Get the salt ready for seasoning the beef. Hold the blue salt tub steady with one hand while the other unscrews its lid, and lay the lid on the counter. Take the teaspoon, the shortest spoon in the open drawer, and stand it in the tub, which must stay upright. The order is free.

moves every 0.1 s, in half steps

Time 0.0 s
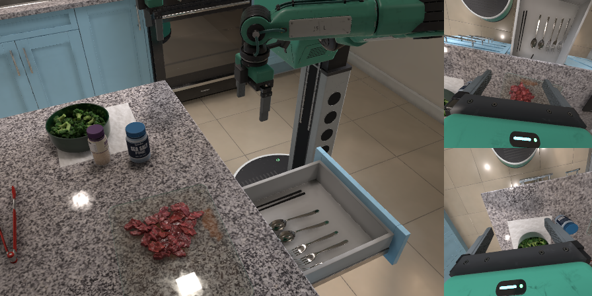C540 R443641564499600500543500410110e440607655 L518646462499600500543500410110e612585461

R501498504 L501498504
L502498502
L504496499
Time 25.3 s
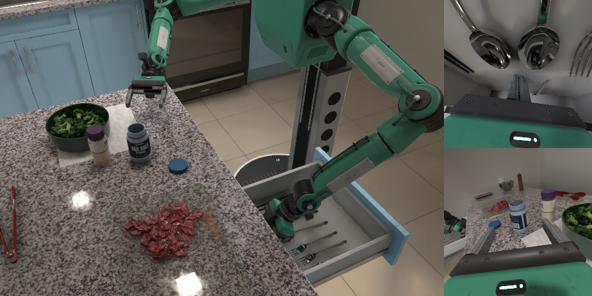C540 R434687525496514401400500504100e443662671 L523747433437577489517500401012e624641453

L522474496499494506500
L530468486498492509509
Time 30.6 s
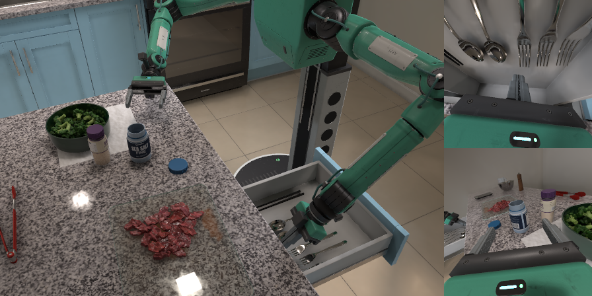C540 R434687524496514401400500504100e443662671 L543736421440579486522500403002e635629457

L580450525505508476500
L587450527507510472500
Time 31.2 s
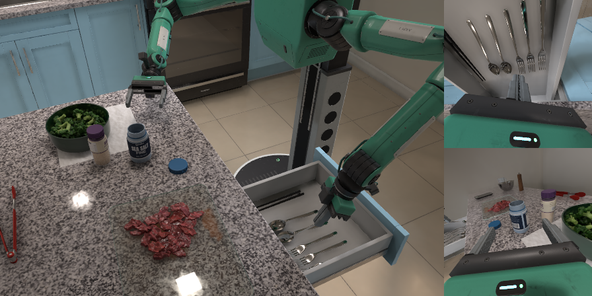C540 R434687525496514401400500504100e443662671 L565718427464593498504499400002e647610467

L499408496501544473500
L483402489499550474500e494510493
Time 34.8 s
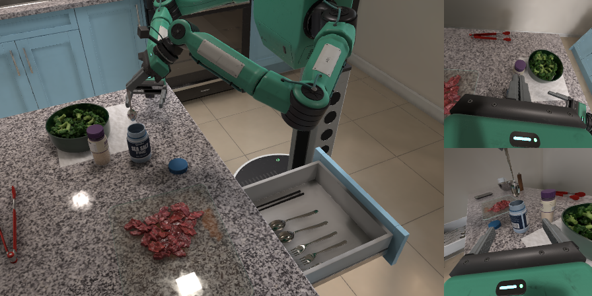C540 R434687525496514401400500504100e442661671 L434650490426564482477500597002e552641455

hold
L502502500
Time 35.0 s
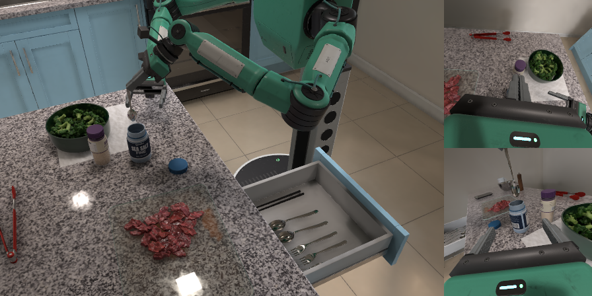C540 R434687525496514401400500504100e442661671 L434650490426564482477500597002e552641455

L506506499
L507516496
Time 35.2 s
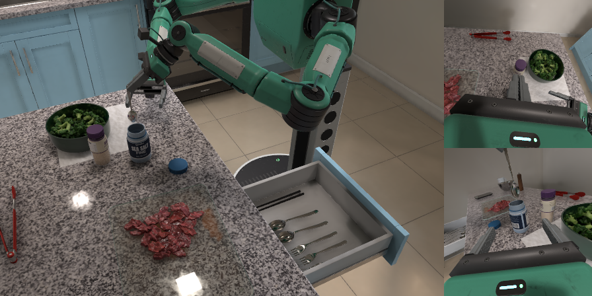C540 R434687525496514401400500504100e442661671 L434651490426564482477500597002e552641455

L509526494
L507540494
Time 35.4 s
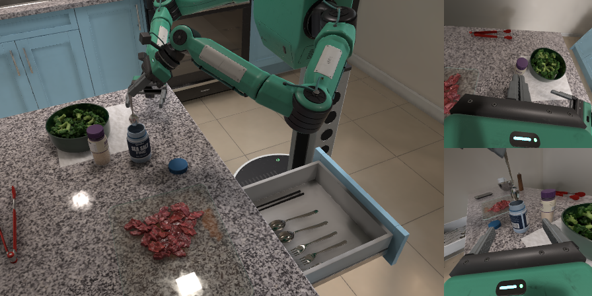C540 R434687525496514401400500504100e442661671 L435654489426564482477500597002e553642455

L506548499
L502556502500500498500
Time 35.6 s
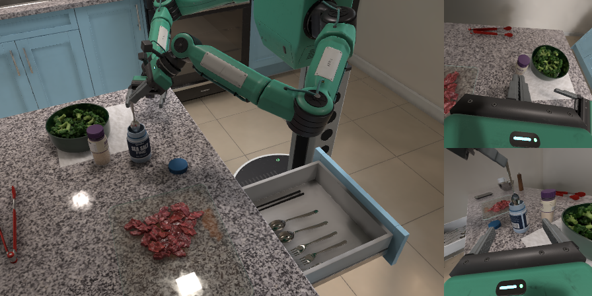C540 R434687525496514401400500504100e442661671 L435660489426565482477500597002e555645455

L498558502501500496500e499518504
L494560501502500491500
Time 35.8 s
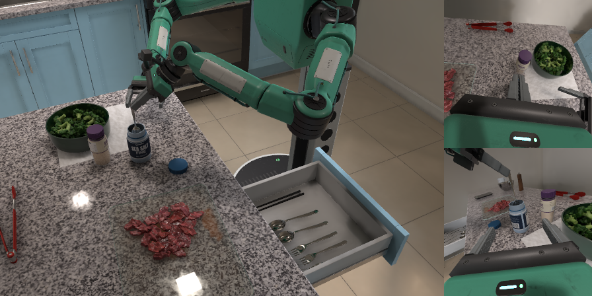C540 R434687525496514401400500504100e442661671 L434666488427566482476500597002e555647455

L492562500503500487500
L490564500503500485500
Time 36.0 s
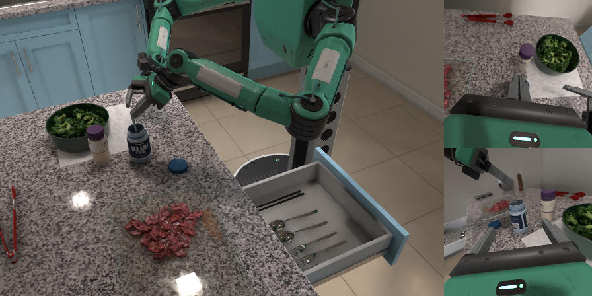C540 R434687525496514401400500504100e443662671 L433673488431570484477500597002e554649456

L489556498503500485500
L494546499503500487500
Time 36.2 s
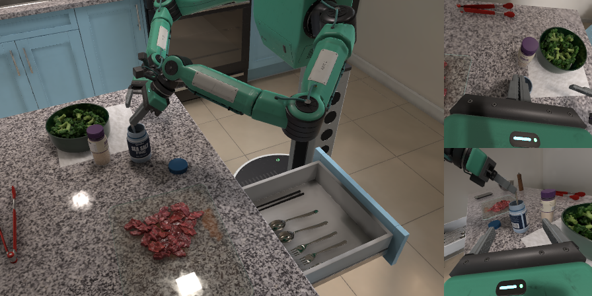C540 R434687525496514401400500504100e443661671 L432679488435574484477500597002e552650457

L498532500502500491500
L500518502
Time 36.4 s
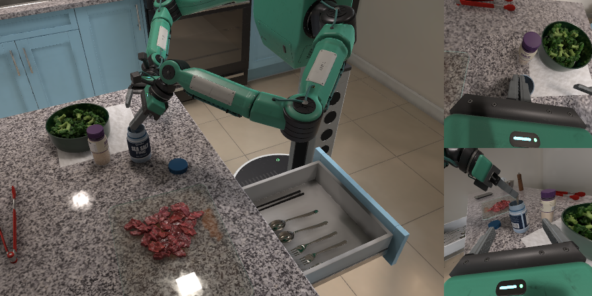C540 R434687525496514401400500504100e443661671 L432682488437576485476500597002e551651458

L500508502
L500502502
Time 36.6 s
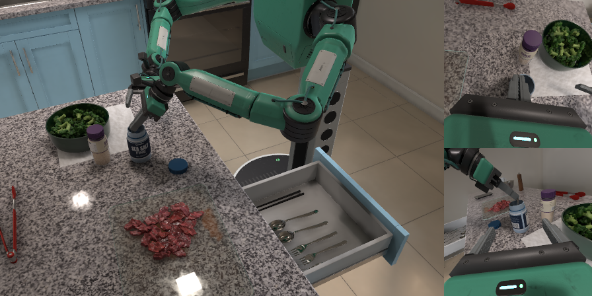C540 R434687525496514401400500504100e443661671 L431683488436576485476500597002e551652458

L502500502
hold
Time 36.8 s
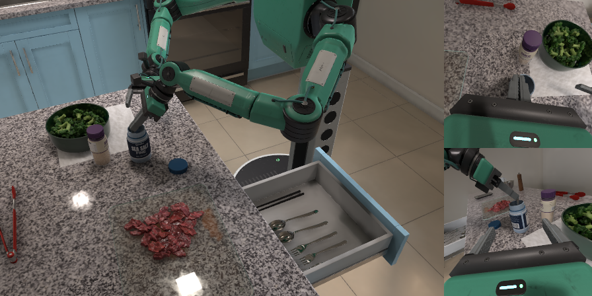C540 R434687525496514401400500504100e443661671 L432683488436576485476500597002e551652458

hold
L502500502500500500518
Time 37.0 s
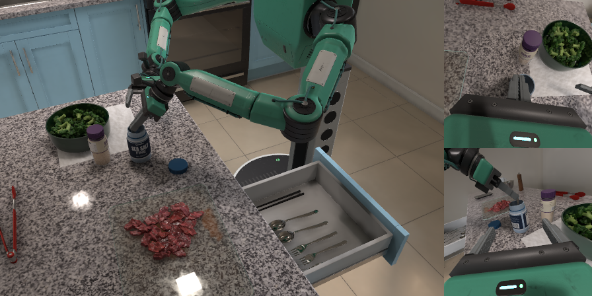C540 R434687525496514401400500504100e443661671 L432683488436575485476500597002e551652458

hold
hold
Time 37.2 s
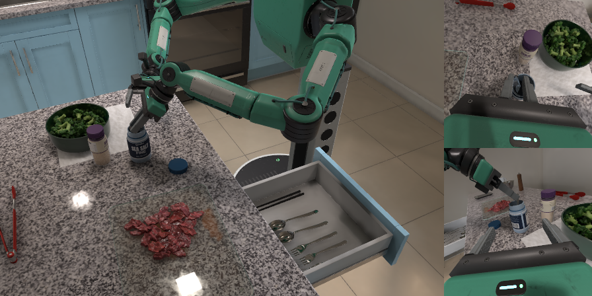C540 R434687525496514401400500504100e443662671 L432684488436576485477500597020e551652458

hold
L500496502500500500512
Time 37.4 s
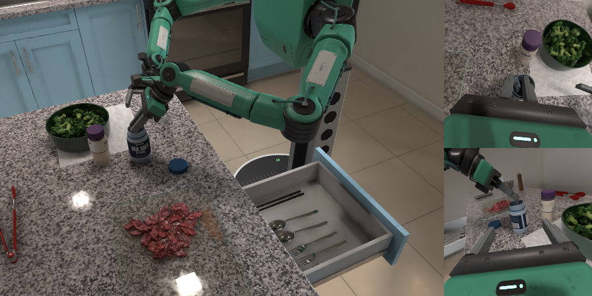C540 R434687525496514401400500504100e443661671 L432684488436576485477500597030e551652458

hold
hold
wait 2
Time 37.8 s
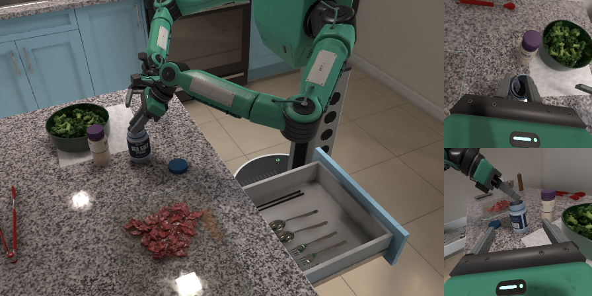C540 R434687525496514401400500504100e443661671 L431684488436576485477500597032e551652458

L509494502
L517492505500500500503
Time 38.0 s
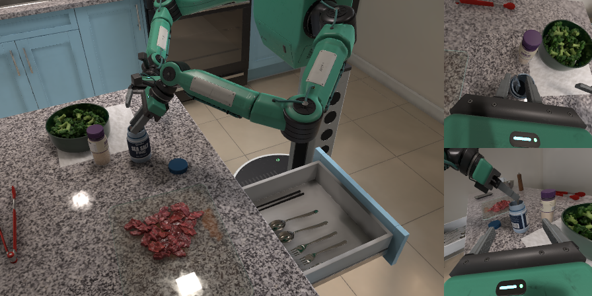C540 R434687525496514401400500504100e443661671 L432683488436576485477500597032e551652458

L532484508
L547476513500500500516
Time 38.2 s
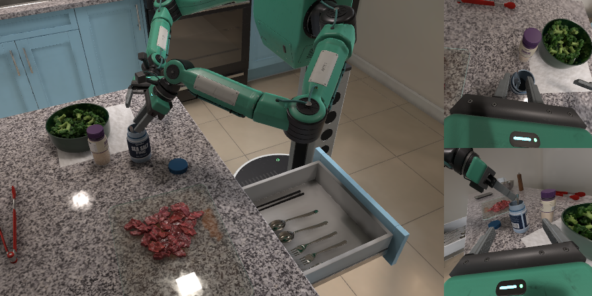C540 R434687525496514401400500504100e443661671 L436681489436576485476500597045e553652457

L562466516e535482483
L571460518500500500516e539476482
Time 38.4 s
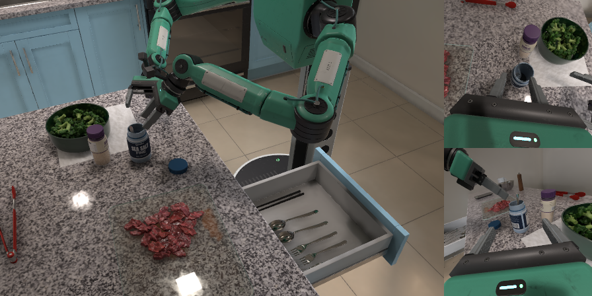C540 R434687525496514401400500504100e443661671 L443678490436575485476500597058e557650455

L575454519
L576454521500500500506
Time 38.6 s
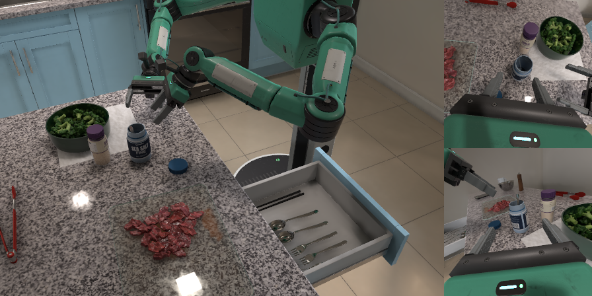C540 R434687525496514401400500504100e443662671 L450673492436575485476500597070e562647453

L563462518
L544472514
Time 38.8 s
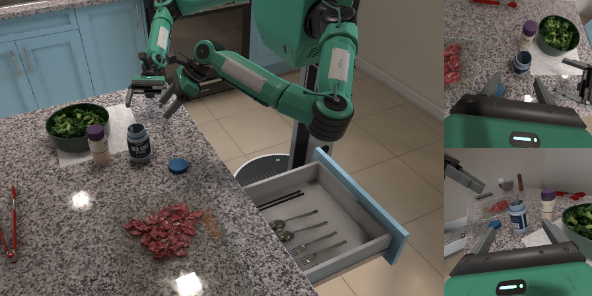C540 R434687525496514401400500504100e443662671 L456670494436575485476500597070e566646451

L524484507
hold
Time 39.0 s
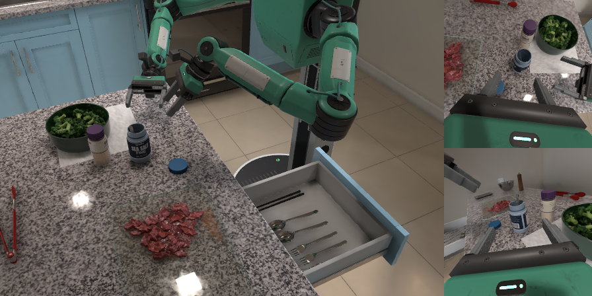C540 R434687525496514401400500504100e443662671 L458669494436575485476500597070e568645451

L502496502
hold
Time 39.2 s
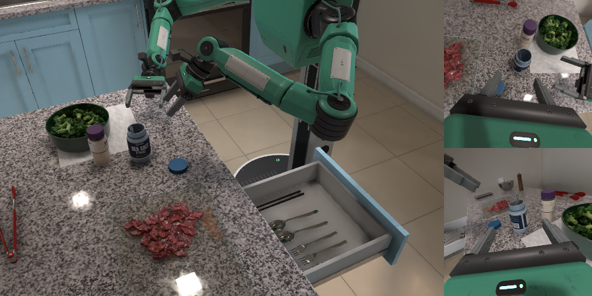C540 R434687525496514401400500504100e443662671 L458668494436575485476500597070e568645451

hold
hold
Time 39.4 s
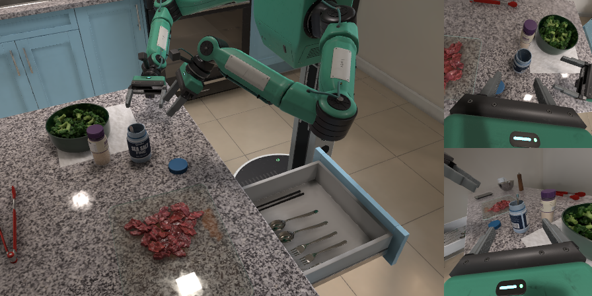C540 R434687525496514401400500504100e443662671 L458668494436575485476500597070e568645451

hold
hold
